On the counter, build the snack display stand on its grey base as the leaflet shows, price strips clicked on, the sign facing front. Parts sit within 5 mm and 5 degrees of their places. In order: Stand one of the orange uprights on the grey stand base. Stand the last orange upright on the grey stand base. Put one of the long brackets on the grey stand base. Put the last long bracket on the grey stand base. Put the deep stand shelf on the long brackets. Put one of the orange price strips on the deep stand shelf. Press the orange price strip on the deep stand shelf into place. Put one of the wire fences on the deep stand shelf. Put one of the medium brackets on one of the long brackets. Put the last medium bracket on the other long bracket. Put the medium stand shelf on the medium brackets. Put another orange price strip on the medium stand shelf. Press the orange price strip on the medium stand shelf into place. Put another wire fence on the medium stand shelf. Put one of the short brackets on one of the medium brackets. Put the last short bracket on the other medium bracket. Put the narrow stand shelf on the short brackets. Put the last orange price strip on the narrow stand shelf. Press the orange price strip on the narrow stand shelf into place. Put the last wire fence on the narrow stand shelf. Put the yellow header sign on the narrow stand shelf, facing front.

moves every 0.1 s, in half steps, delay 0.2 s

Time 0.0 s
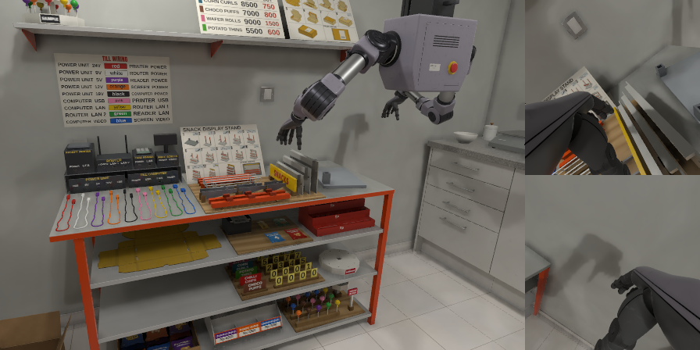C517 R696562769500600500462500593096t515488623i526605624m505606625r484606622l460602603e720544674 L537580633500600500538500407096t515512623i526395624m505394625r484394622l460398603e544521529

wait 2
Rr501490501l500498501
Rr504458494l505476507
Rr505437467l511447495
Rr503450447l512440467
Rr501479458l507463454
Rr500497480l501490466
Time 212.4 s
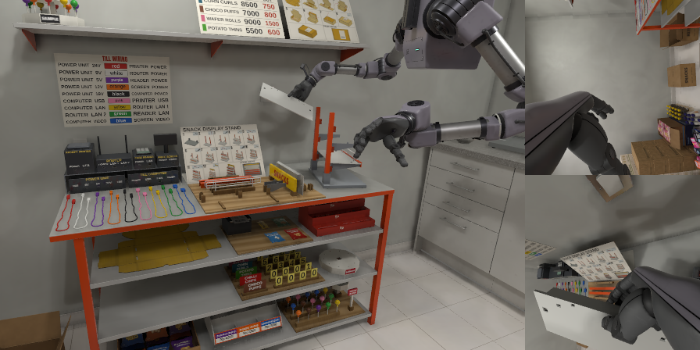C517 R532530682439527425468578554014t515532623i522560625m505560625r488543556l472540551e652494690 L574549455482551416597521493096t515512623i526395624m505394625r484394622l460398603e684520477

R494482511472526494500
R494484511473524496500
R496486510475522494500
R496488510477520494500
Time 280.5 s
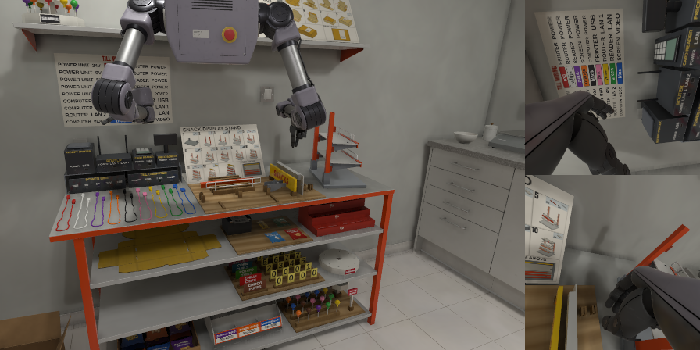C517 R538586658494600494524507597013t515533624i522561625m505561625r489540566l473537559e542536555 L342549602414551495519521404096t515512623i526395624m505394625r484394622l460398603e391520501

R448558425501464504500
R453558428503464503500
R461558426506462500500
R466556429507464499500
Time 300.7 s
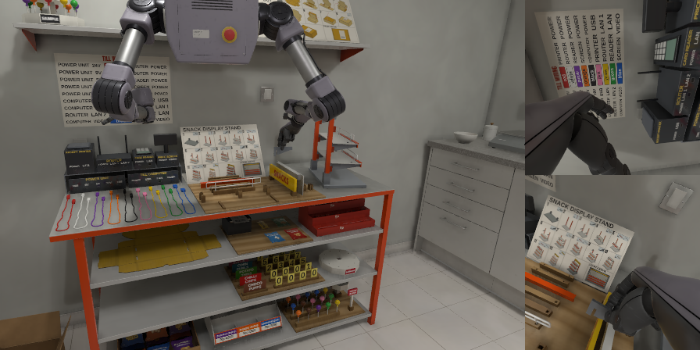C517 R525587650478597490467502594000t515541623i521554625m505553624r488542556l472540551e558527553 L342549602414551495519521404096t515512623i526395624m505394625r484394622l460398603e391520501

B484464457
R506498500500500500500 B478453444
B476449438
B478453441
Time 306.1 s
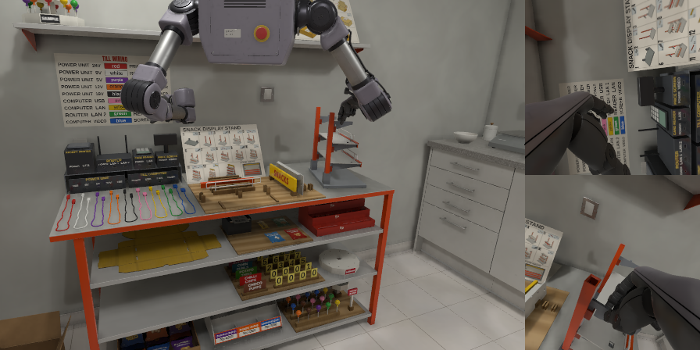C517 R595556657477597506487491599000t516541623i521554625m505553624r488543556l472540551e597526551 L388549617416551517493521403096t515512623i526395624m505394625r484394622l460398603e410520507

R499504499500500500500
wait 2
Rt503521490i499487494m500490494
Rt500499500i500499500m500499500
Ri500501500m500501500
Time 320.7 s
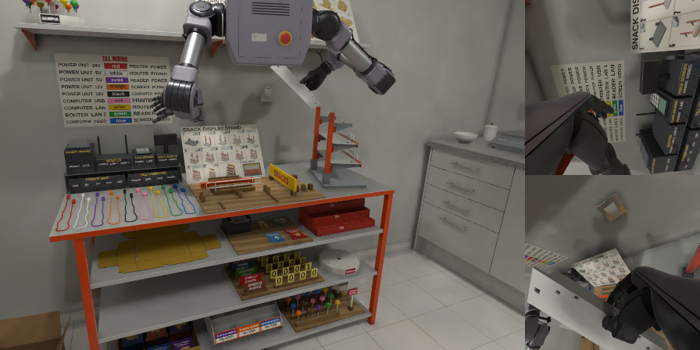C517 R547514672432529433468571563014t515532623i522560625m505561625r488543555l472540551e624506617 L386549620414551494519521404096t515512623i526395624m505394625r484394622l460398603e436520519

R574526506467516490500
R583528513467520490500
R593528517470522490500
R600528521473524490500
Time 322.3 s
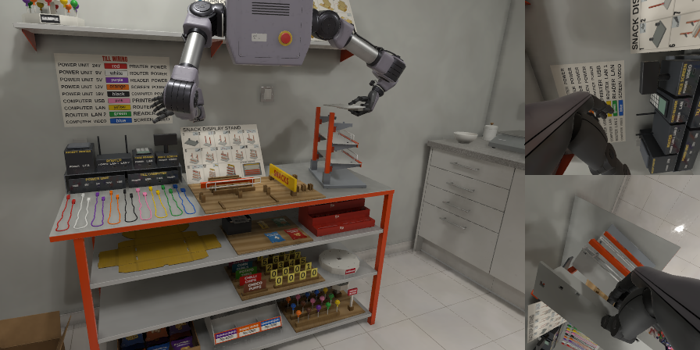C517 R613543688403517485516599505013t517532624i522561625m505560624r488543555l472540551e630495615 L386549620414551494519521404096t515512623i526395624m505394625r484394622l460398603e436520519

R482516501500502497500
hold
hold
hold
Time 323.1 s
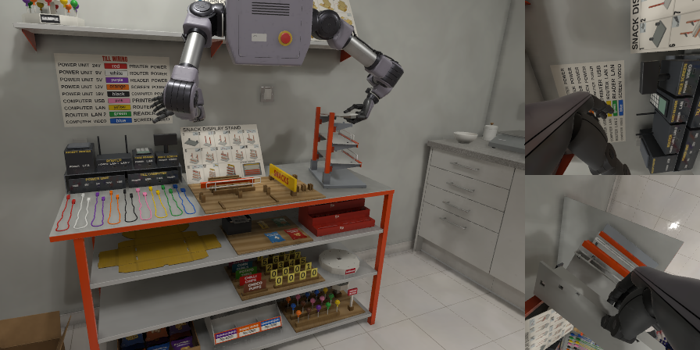C517 R608551689402520491519598502013t517532624i522561625m505560624r488543555l472540551e628500613 L386549620414551494519521404096t515512623i526395624m505394625r484394622l460398603e436520519

R500498500
hold
hold
hold
hold
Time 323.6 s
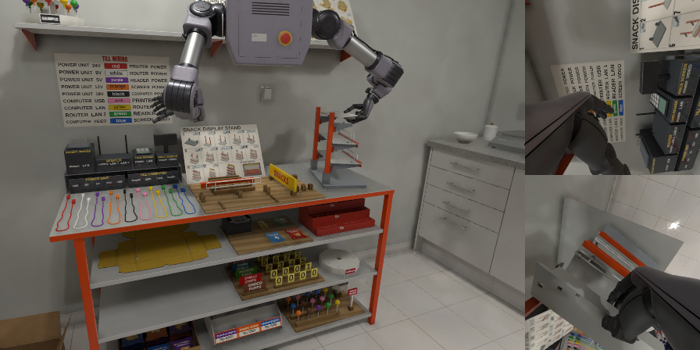C517 R608551689402520491520598502013t515532624i522560625m505560624r488543555l472540551e629500613 L386549620414551494519521404096t515512623i526395624m505394625r484394622l460398603e436520519

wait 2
R492510500503500503500
R484520499506502503500
R484522499506504503500
R490518499
R494516500
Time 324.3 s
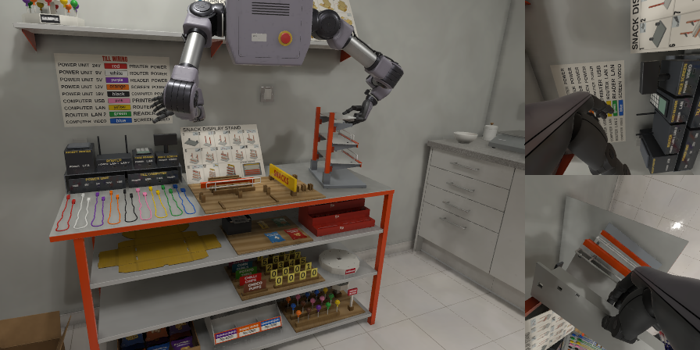C517 R606554688402519492518598504013t515532624i522560625m505560624r488543555l472540551e628501613 L386549620414551494519521404096t515512623i526395624m505394625r484394622l460398603e436520519

R497516500
R500516500
R499516501
R497512500
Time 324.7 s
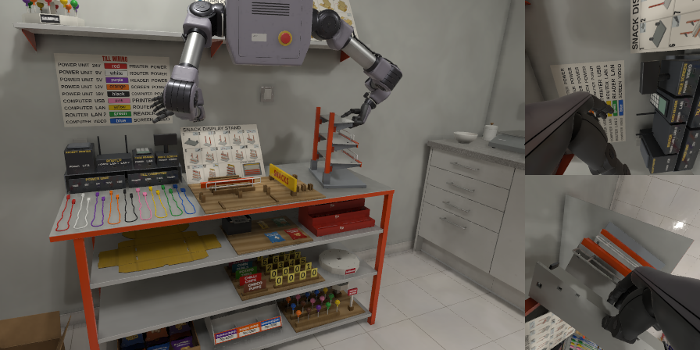C517 R605557688402518493518598505013t515532624i522560625m505560625r488543555l472540551e627503612 L386549620414551494519521404096t515512623i526395624m505394625r484394622l460398603e436520519

hold
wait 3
R500500500t502523492i499487496m500490496
R500496500t500499500i500499500m500499500
R500494500i500501500m500501500
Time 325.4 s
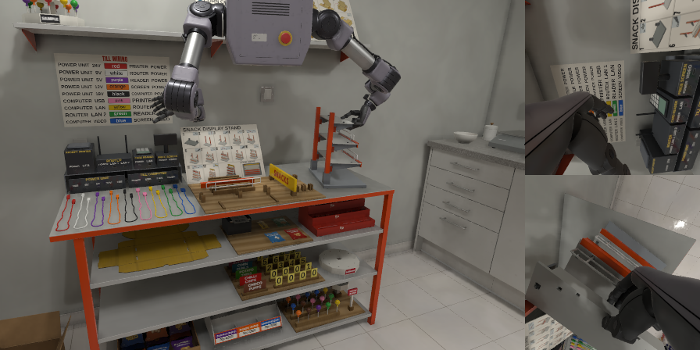C517 R605559689402518493517598505014t515532624i522561625m505560625r488543555l472540551e626505612 L386549620414551494519521404096t515512623i526395624m505394625r484394622l460398603e436520519

R500494500501500499500
R500496500t500500499i500500499m500500499
Rt500499500i500500499m500500499
Rt500495500i500503499m500504499
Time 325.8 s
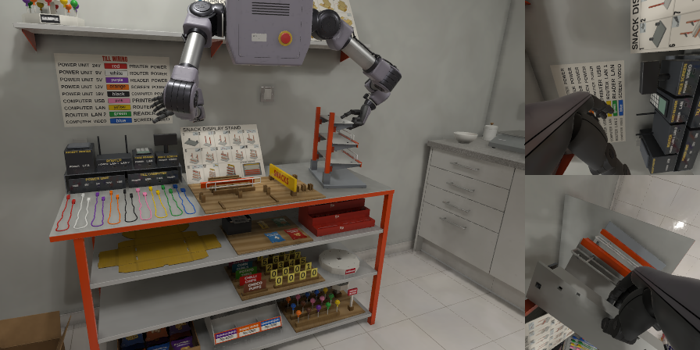C517 R605558688402518493518598505018t515530624i522564626m505563626r488543555l472540551e626504612 L386549620414551494519521404096t515512623i526395624m505394625r484394622l460398603e436520519

Ri500504500m500504500r500498505l500499504
Rt500497501i500504500m500504500r500499505l501497505
Rm500501500r500499505l501498506
R503500500i500501500r500499505l500499504
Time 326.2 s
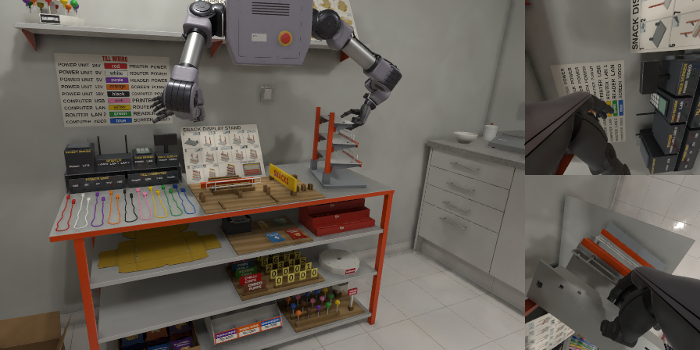C517 R605558689402518493518598505027t515526624i522568625m505567625r488542558l472539553e627504612 L386549620414551494519521404096t515512623i526395624m505394625r484394622l460398603e436520519

R517496500t500501500i500499500r500499505l500500503
R533492501i500498500r500499504l500500502
R544488504501500499500r500499502
R544484507503498497500
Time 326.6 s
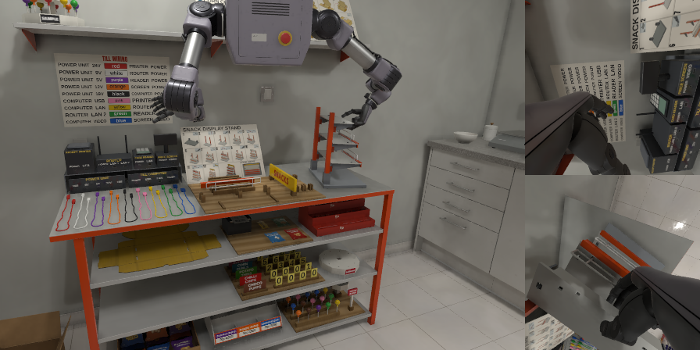C517 R607557689402518493518598505028t515526624i522569625m505568625r489541565l473538558e627503612 L386549620414551494519521404096t515512623i526395624m505394625r484394622l460398603e436520519

R531472514511492494500
R513462521517488492500
R497456525521482487500
R487456524523480486500t500501500i500499500m500499500
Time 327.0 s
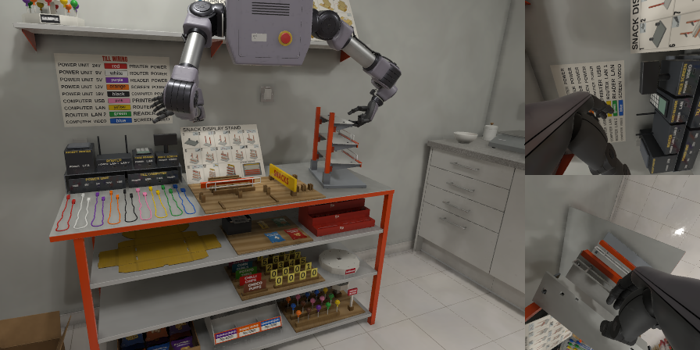C517 R615553691403521491520597512027t515526624i522567625m505568625r489540566l473538559e627501616 L386549620414551494519521404096t515512623i526395624m505394625r484394622l460398603e436520519

R479456524525478486500t500503500
R472458523524478487500t501510498i500496499m500496499r500500498l500500499
R466464520523478489500t500501500i500501500m500499500r500500501l500500501
R463466517521478487500t500506498i500497499m500497499r500500499l500500499
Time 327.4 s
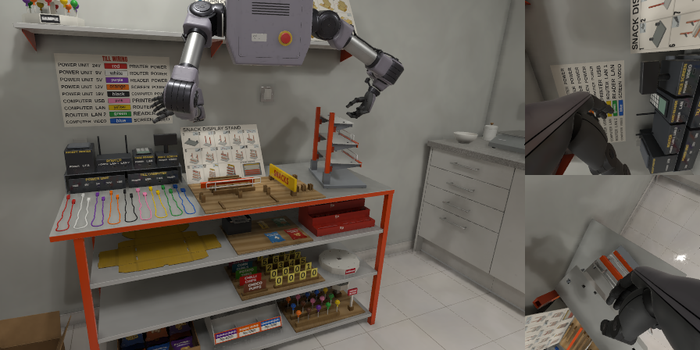C517 R612544696408533481527591531024t515528624i522566625m505567625r489540566l473538559e629497616 L386549620414551494519521404096t515512623i526395624m505394625r484394622l460398603e436520519

R462470515520480489500t499496501i500501501m500501501r500500501l500500501
R466476511516484490500
R470482507513488493500t500495501
R479488504510490496500
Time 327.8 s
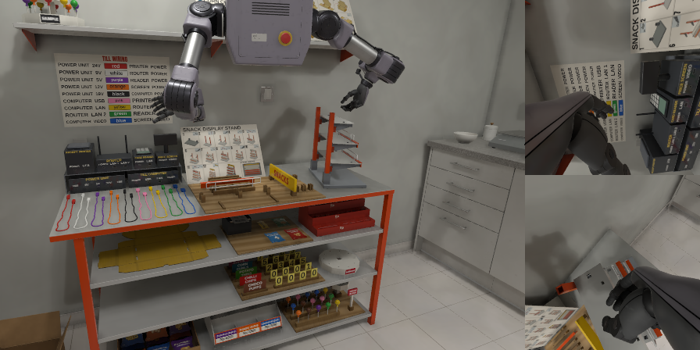C517 R604538699414544473528583548019t515531624i522565625m505565625r489540565l473538559e630496616 L386549620414551494519521404096t515512623i526395624m505394625r484394622l460398603e437520519

R489494503
R496498501
hold
hold
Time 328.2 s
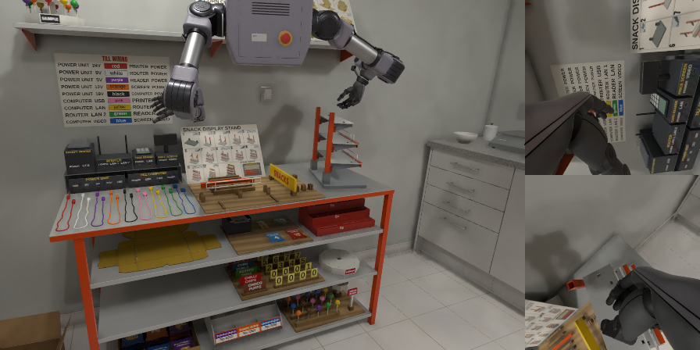C517 R601536699417548471527579554023t515528624i522566626m505566625r489540566l473538560e630496616 L386549620414551494519521404096t515512623i526395624m505394625r484394622l460398603e437520519

hold
B499501500
B498505500
B496513500
B494524500
B492534500
B489543500
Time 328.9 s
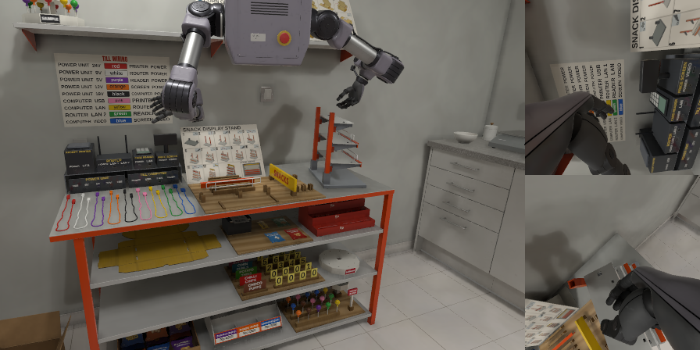C517 R599536698417548471527579554024t515528624i522566626m505566625r489540566l473538560e628496615 L385549619414551494519521404096t515512623i526395624m505394625r484394622l460398603e434520518

B487550499
B485556499
B484561500
R500500500501500499500 B482567500
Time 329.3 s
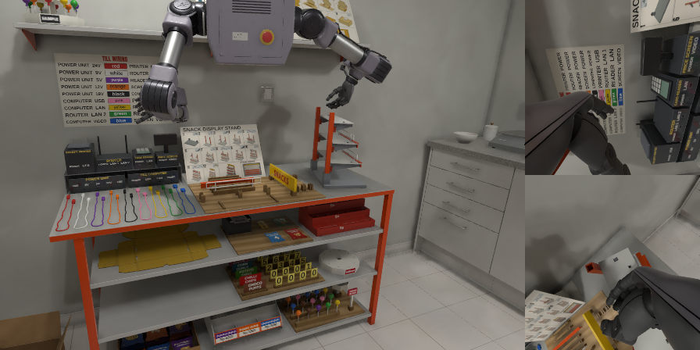C517 R583536692417548471527579554024t515528624i522566626m505566625r489540566l473538560e612496608 L368549612414551494519521404096t515512623i526395624m505394625r484394622l460398603e418520512

B482568500
B482568500
B483566500
B483564500
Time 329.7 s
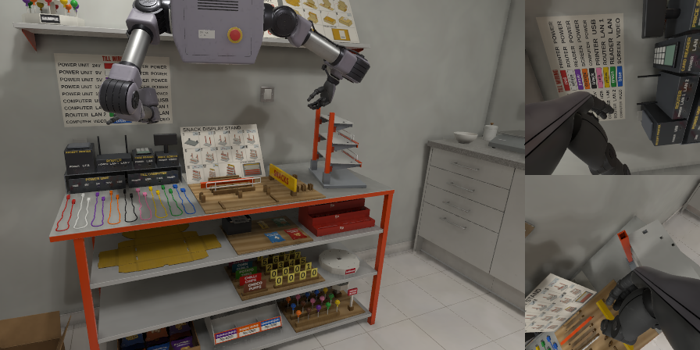C517 R557536681418549471528579555024t515528624i522566626m505566625r489540566l473538560e586495597 L342549602414551494519521404096t515512623i526395624m505394625r484394622l460398603e392520501

B484561500
B485557500
B487550499
B489543499
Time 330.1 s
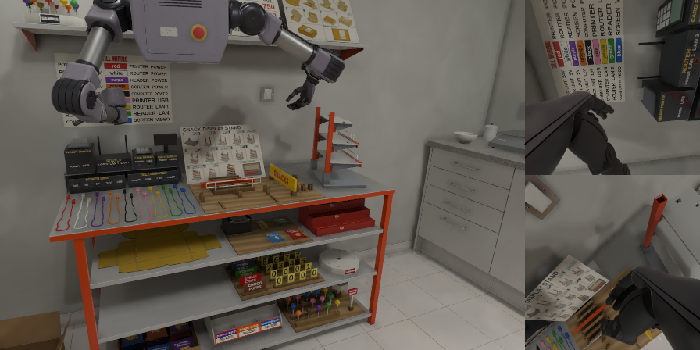C517 R530536670418549472528579555024t515528624i522566626m505566625r489540566l473538560e560495587 L316549591414551494519521404096t515512623i526395624m505394625r484394622l460398603e366520490

B491533500
B493525500
B496515500
hold
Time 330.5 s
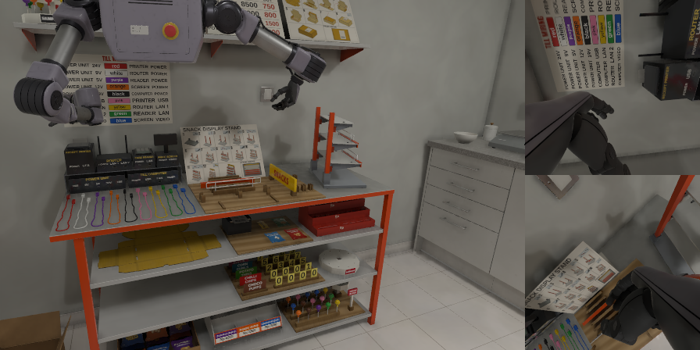C517 R513536663418549472528579555024t515528624i522566626m505566625r489540566l473538560e542495579 L298549584414551495519521404096t515512623i526395624m505394625r484394622l460398603e348520483

hold
hold
hold
hold
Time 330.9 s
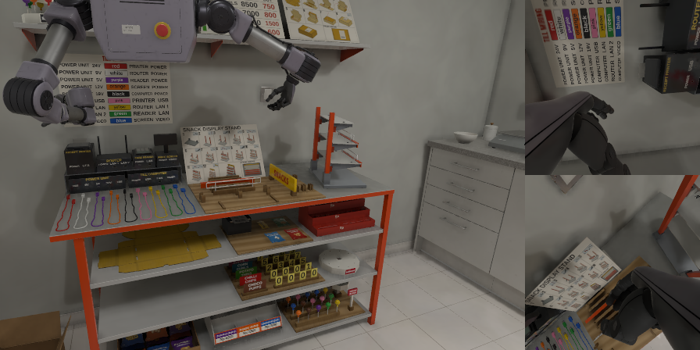C517 R509536661418549472528579555024t515528624i522566626m505566625r489540566l473538560e539495578 L295549583414551495519521404096t515512623i526395624m505394625r484394622l460398603e344520482

R496518501504496496500
R489540503508490494500
R479562504514484492500
R475578506518480487500
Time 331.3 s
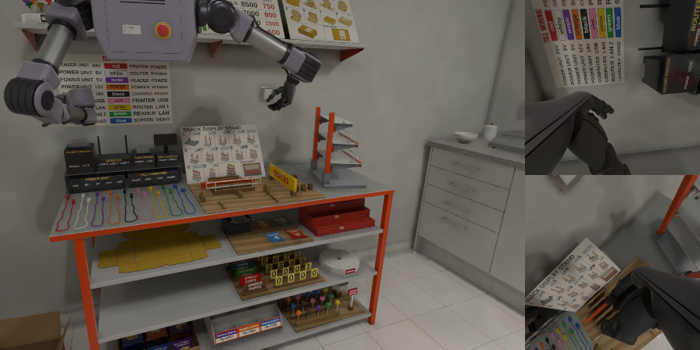C517 R509537662418550471528578556024t515528624i522566626m505566625r489540566l473538560e538496578 L295549583414551494519521404096t515512623i526395624m505394625r484394622l460398603e345520482

R466590506521478484500
R458598503524476484500
R453598499524476484500
R451596496525476483500
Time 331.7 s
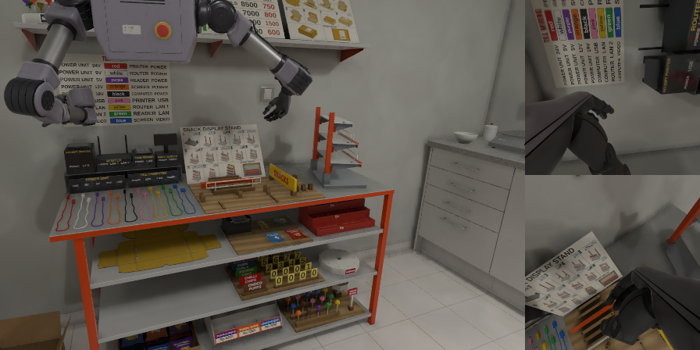C517 R504553663427560467525568568024t515528624i522566626m505566625r489540566l473538560e530509578 L295549583414551494519521404096t515512623i526395624m505394625r484394622l460398603e345520482

R448594493525476483500
R446588489525476483500
R446584486525476483500
R445578484525476483500
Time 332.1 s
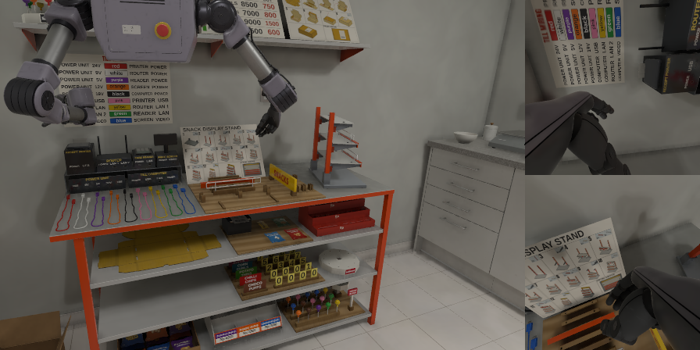C517 R495573662440573467518552583024t515528624i522566626m505566626r489540566l473538560e516524574 L295549583414551494519521404096t515512623i526395624m505394625r484394622l460398603e345520482

R445572482525476483500
R446566480525476483500
R449560477525476483500
R451556476524476482500
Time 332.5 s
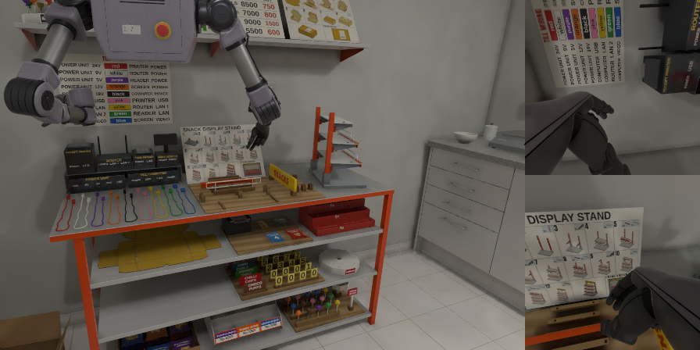C517 R484590659455585472507534594024t515528624i522566626m505566626r489540566l473538560e502535567 L295549583414551494519521404096t515512623i526395624m505394625r484394622l460398603e345520482

R451552476524476482500
R451550473525476483500
R455544474525476483500
R459538473525476483500
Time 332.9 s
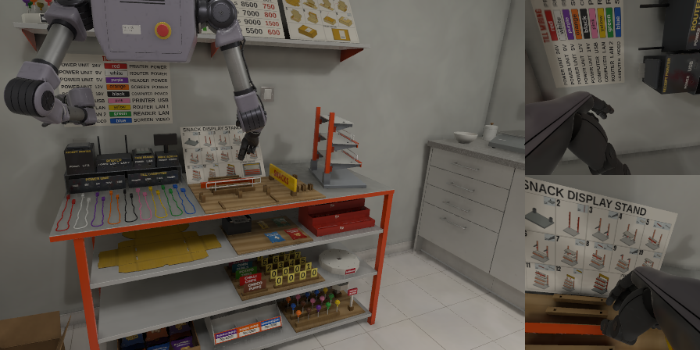C517 R474603654470594482493517598024t515528624i522566626m505566626r489540566l473538560e488541559 L295549583414551494519521404096t515512623i526395624m505394625r484394622l460398603e345520482

R460536474525478483500
R465532476524478482500
R469526480521480484500
R476522484520484486500
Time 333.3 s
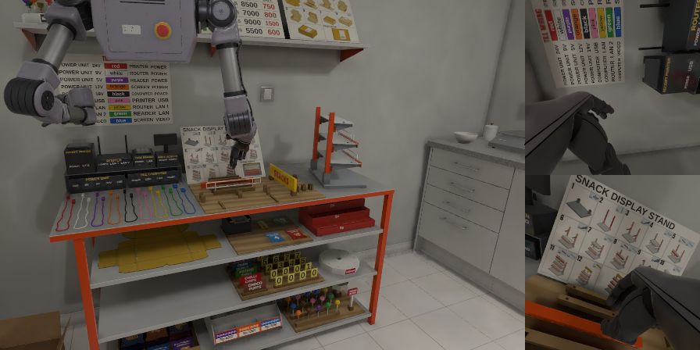C517 R466611649484599496477500597024t515528624i522566626m505566626r489540566l473538560e478543550 L295549583414551494519521404096t515512623i526395624m505394625r484394622l460398603e345520482

R483518489514488489500
R489516491511490492500
hold
R499502499501498499500
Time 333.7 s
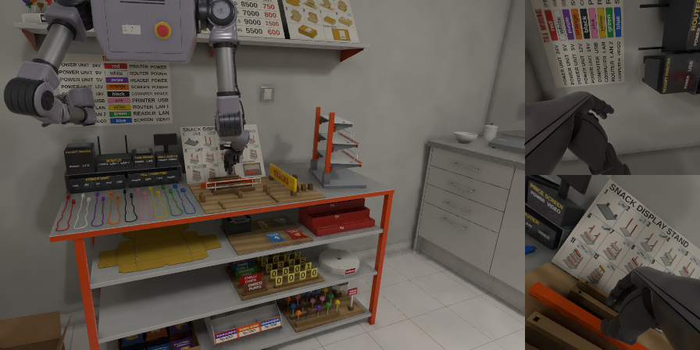C517 R461616646494599508465490593024t515528624i522566626m505566626r489540566l473538560e471543544 L295549582414551494519521404096t515512623i526395624m505394625r484394622l460398603e345520482

hold
hold
hold
hold
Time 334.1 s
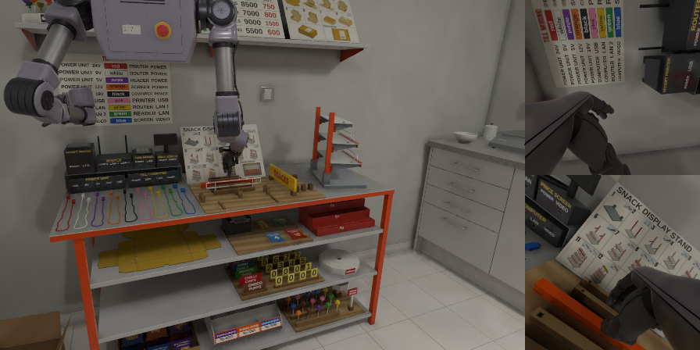C517 R461617646496599511462489592024t515528624i522566626m505566626r489540566l473538560e470543544 L295549583414551494519521404096t515512623i526395624m505394625r484394622l460398603e345520482

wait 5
R500514500
R500528497
R499534499501500501500
R499534499
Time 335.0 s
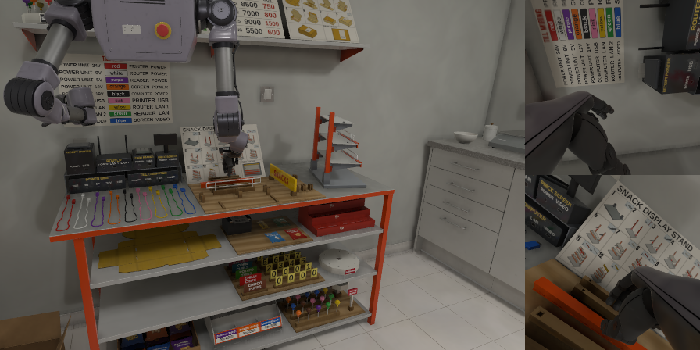C517 R461619646496599511462489592024t515528624i522566626m505566626r489540566l473538560e470543544 L295549583414551494519521404096t515512623i526395624m505394625r484394622l460398603e345520482

R500532500
R500528500
R500516500
hold
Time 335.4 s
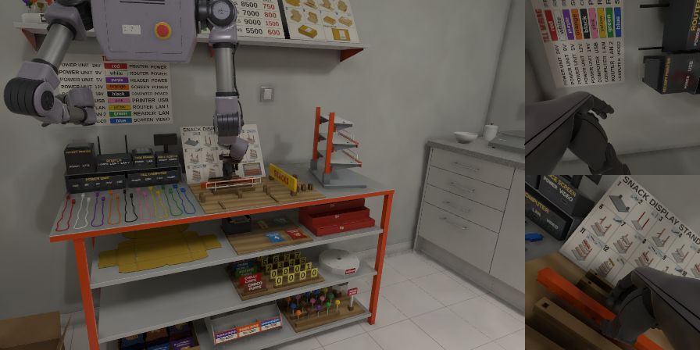C517 R460626645495599511462488592024t515528624i522566626m505566626r489540566l473538560e470543547 L295549583414551494519521404096t515512623i526395624m505394625r484394622l460398603e345520482

hold
Rt500502500i500498500m500498500
Rt500505500i499494500m500495500
Rm500494500
Rt500504500i499494500m500494500
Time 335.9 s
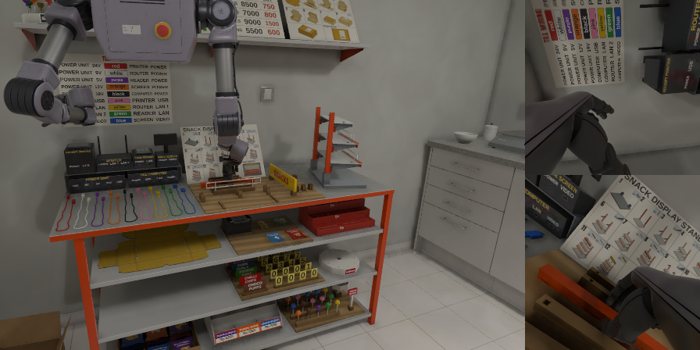C517 R460627645495599511462488592022t515529624i522565626m505565626r489540566l473538560e469544548 L295549583414551494519521404096t515512623i526395624m505394625r484394622l460398603e345520482

Rt500504500i500499499m500500499
Rt500503499i500497499m500498499l500500499
Rt501507498i500495498m500496498r500500498l500500497
Rt501507498i499493498m500494498r500500497
Rm500494498r500500497l500500497
Rr500500497l500500498
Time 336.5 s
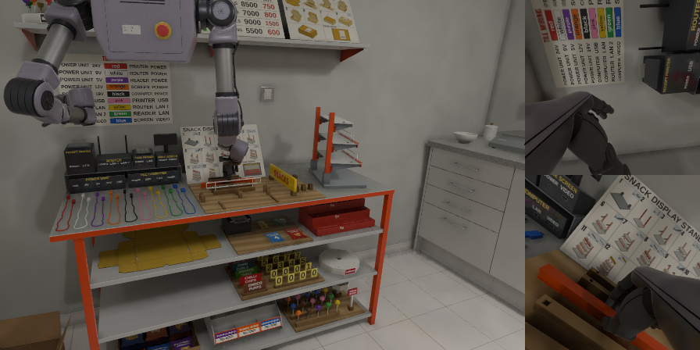C517 R460627646495599511463488592014t515533624i522562626m505562626r489540565l473538559e469544548 L295549583414551494519521404096t515512623i526395624m505394625r484394622l460398603e345520482

Rt501507498r500500497l500500498
Rr500500497l500500498
hold
R501498499r500501497l500501498
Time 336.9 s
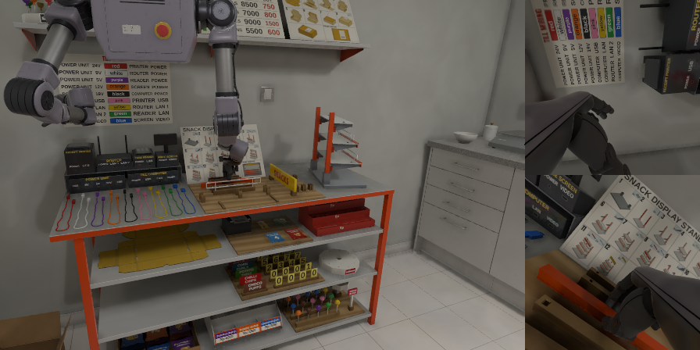C517 R460627646495599511462488592013t515533624i522561625m505561626r489540561l473538555e469544548 L295549583414551494519521404096t515512623i526395624m505394625r484394622l460398603e345520482

R501486499
R501470499
R501460499t501508498m500496498r500501498l500501498
R504456504500498500500
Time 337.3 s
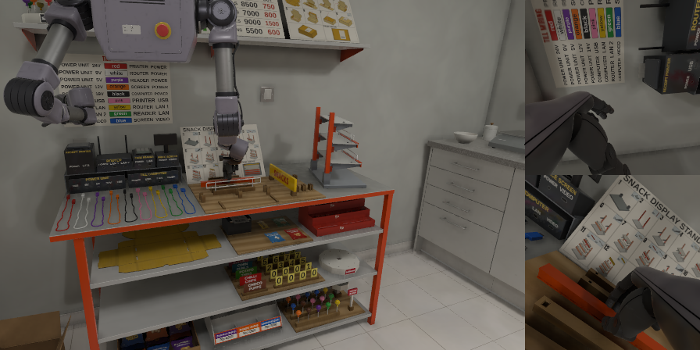C517 R461625645495599511462488592013t515532624i522560625m505560625r488541558l473539553e470544547 L295549583414551494519521404096t515512623i526395624m505394625r484394622l460398603e345520482

R518456513497494500500
R534452523496488501500
R552442533496480501500
R564434538494472500500
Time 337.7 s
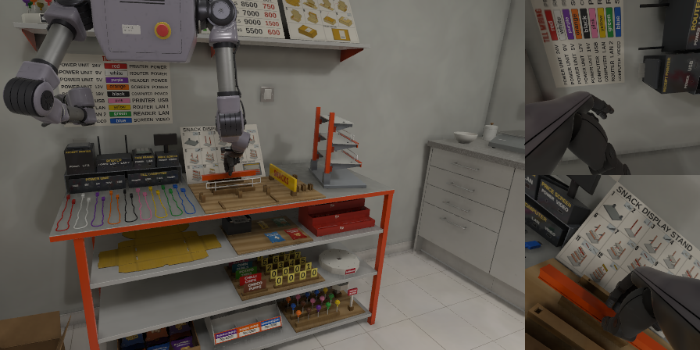C517 R463616647495599510460489591013t515532624i522560625m505560625r488542556l472540551e472543545 L295549582414551494519521404096t515512623i526395624m505394625r484394622l460398603e344520482

R568428543494466500500
R566422541494464503500
R564414535494462503500
R559412528496462501500
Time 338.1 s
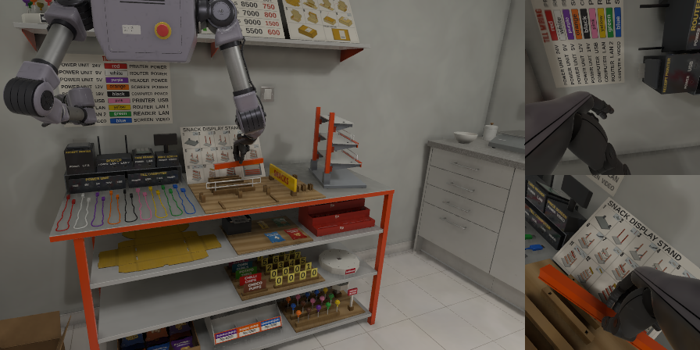C517 R475603654493600505442492581013t515532624i522560625m505560625r488542556l472540551e490540553 L295549583414551495519521404096t515512623i526395624m505394625r484394622l460398603e344520482

R555410524499462501500
R554406520499462501500
R549406513499464501500
R548400509500464503500
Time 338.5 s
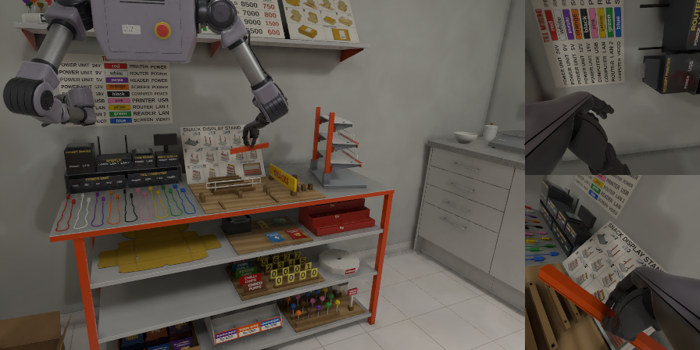C517 R487584660492600501422493563013t515532624i522560625m505560625r488542556l472540551e510530565 L295549583414552495519521404096t515512623i526395624m505394625r484394622l460398603e344520482

R547398504501464501500
R544398501501466501500
R538402496501468501500
R540398492501468501500
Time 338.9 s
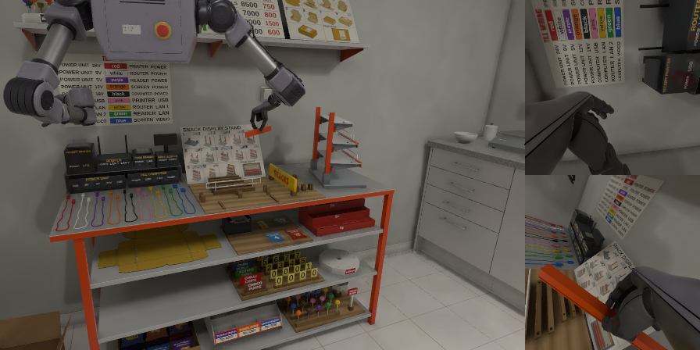C517 R497564661492600500409493541013t515532624i522560625m505560625r488542556l472540551e525517573 L295549583414552495519521404096t515512623i526395624m505394625r484394622l460398603e344520482

R537400489501468501500
R533404487503470503500t500509497i500496499m500498499r500501500l500501500
R528414486503474503500
R524426487503478503500
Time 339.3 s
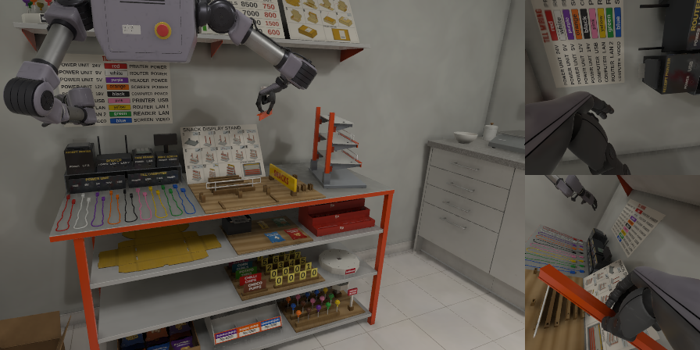C517 R504543660492600500402492518013t515532624i522560625m505560625r488542556l472540551e535501578 L295549583414551495519521404096t515512623i526395624m505394625r484394622l460398603e344520482

R518442487501484501500
R513456490501488501500
R507476493
R501492499499498501500
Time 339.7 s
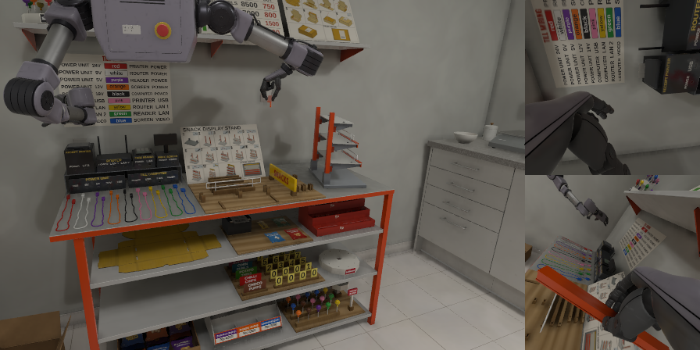C517 R509528657491600501401491504013t514533624i522560626m505561625r488543556l472540551e541490579 L295549583414551495519521404096t515512623i526395624m505394625r484394622l460398603e344520482

hold
hold
hold
hold
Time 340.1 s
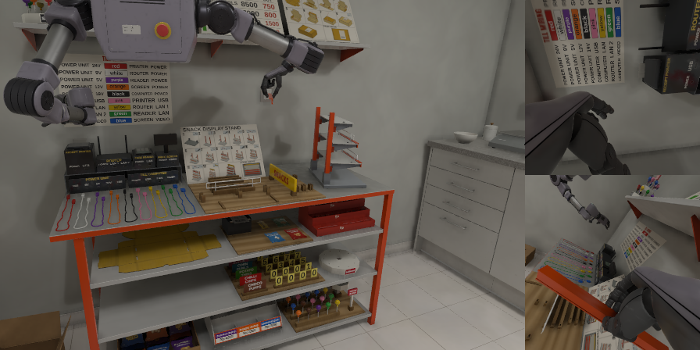C517 R509526656490599500401490502013t514533624i522560626m505561625r488543556l472540551e541488579 L295549583414551494519521404096t515512623i526395624m505394625r484394622l460398603e345520482

hold
R503500500
hold
Rt502508498i500495499m500496499
hold
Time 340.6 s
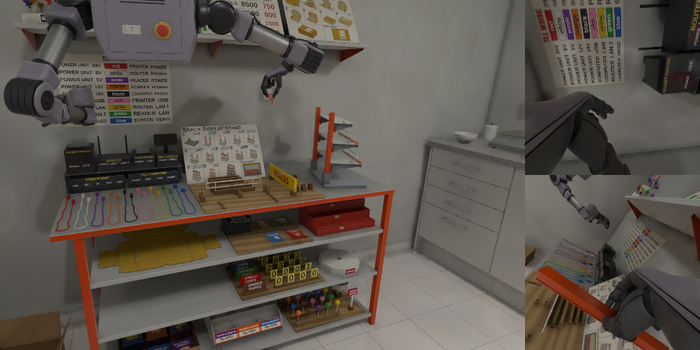C517 R510526656490599500401490502013t514533624i522560626m505561625r488543556l472540551e541488580 L295549583414551494519521404096t515512623i526395624m505394625r484394622l460398603e345520482

hold
B501497500
B502491500
B505482500
